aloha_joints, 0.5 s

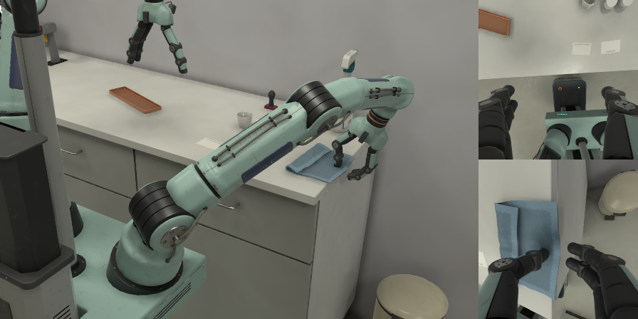R joints 26 46 13 54 -38 98 47, 689 -419 13, 1 36 -93, -5 -93 -36, 31, tips 0 -28 177, 15 26 178, -15 25 178. L joints -25 17 3 78 -57 116 79, 513 140 285, 0 0 -100, 0 -100 0, 152, tips 0 92 177, 15 -91 178, -15 -91 178. Torso joints 438. Camera -685 -843 766, 77 44 -46, 51 -86 2
[-0.437, 0.292, 0.044, 1.363, -0.997, 2.024, 1.377, 1.00, 0.000, 0.092, 0.177, 0.015, -0.091, 0.178, -0.015, -0.091, 0.178, 0.448, 0.794, 0.223, 0.940, -0.656, 1.706, 0.828, 0.20, 0.000, -0.028, 0.177, 0.015, 0.026, 0.178, -0.015, 0.025, 0.178, 0.438]

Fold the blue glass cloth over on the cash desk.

[-0.437, 0.292, 0.044, 1.363, -0.998, 2.025, 1.376, 1.00, 0.000, 0.092, 0.177, 0.015, -0.091, 0.178, -0.015, -0.091, 0.178, 0.581, 0.936, 0.298, 0.730, -0.550, 1.958, 0.582, 0.17, 0.000, -0.024, 0.176, 0.015, 0.023, 0.178, -0.015, 0.023, 0.178, 0.438]
